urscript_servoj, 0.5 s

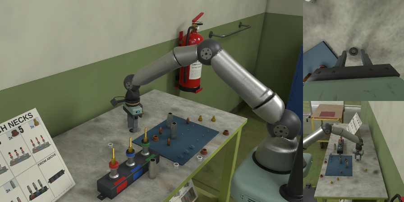R joints -8 48 9 77 -8 55 -47, 646 147 841, 0 0 -100, 91 -41 0, 44. Torso joints 462. Base. Camera -137 1035 1525, 55 -72 -42, -79 -61 2
servoj([-0.1464, 0.8383, 0.1499, 1.3490, -0.1363, 0.9639, -0.8266])
rq_move(154)
set_torso([0.462])
set_base([0.000, 0.000, 0.0000])

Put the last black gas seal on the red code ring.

servoj([-0.1471, 0.8484, 0.1488, 1.3515, -0.1380, 0.9514, -0.8255])
rq_move(246)
